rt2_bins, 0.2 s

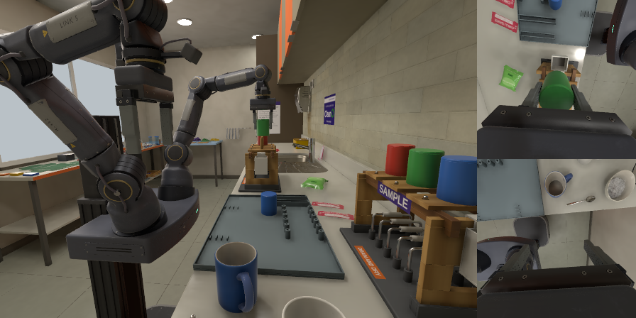R 260 -384 304, 0 0 -100, 0 -100 0, 110. L 443 245 302, 0 -1 -100, -100 0 0, 56. Base. Camera 469 -768 341, -14 97 -18, 99 13 -3

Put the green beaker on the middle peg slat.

0 128 128 128 128 128 128 0 125 166 133 128 128 128 133 128 128 128
